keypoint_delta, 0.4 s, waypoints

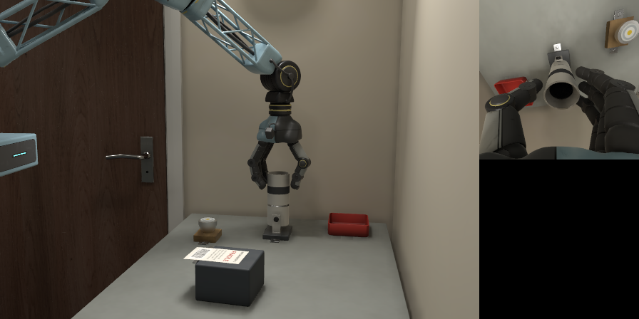R 108 278 1413, 0 100 1, -91 0 40, 69, tips 0 -44 176, 30 38 177, 0 49 178, -30 40 177. Camera 1272, 0 15 99, 100 0 0

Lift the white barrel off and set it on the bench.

R499500501449501456551501542t500498500i500504500m500495500r500504501
